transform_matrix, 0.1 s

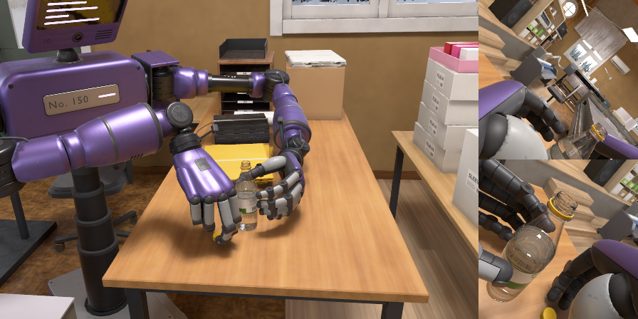R 757 118 971, 0 0 -100, 100 -4 0, 42, tips 26 48 217, 41 116 219, 11 116 219, -17 70 116, -37 68 104. L 766 243 1062, -8 -99 -10, -100 8 0, 90, tips 27 -24 218, 37 -140 219, 7 -140 219, -22 -138 213, -48 -141 191. Camera 1604 -467 1616, -72 57 -39, 63 78 -2
right matrix: 0.039 0.999 -0.003 0.757 0.999 -0.039 -0.003 0.118 -0.003 -0.003 -1.000 0.971; gripper: 0.042; thumb: 0.026 0.048 0.217; index: 0.041 0.116 0.219; middle: 0.011 0.116 0.219; ring: -0.017 0.070 0.116; little: -0.037 0.068 0.104
left matrix: -0.006 -0.996 -0.083 0.766 -0.096 0.084 -0.992 0.243 0.995 0.002 -0.096 1.062; gripper: 0.090; thumb: 0.027 -0.024 0.218; index: 0.037 -0.140 0.219; middle: 0.007 -0.140 0.219; ring: -0.022 -0.138 0.213; little: -0.048 -0.141 0.191

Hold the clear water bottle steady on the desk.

right matrix: 0.039 0.999 -0.001 0.757 0.999 -0.039 0.000 0.118 -0.001 -0.001 -1.000 0.964; thumb: 0.026 0.047 0.217; middle: 0.011 0.115 0.219
left matrix: -0.004 -0.997 -0.081 0.765 -0.099 0.081 -0.992 0.232 0.995 0.004 -0.099 1.059; gripper: 0.068; thumb: 0.027 -0.035 0.218; index: 0.037 -0.128 0.219; middle: 0.007 -0.128 0.219; ring: -0.022 -0.133 0.213; little: -0.048 -0.137 0.191
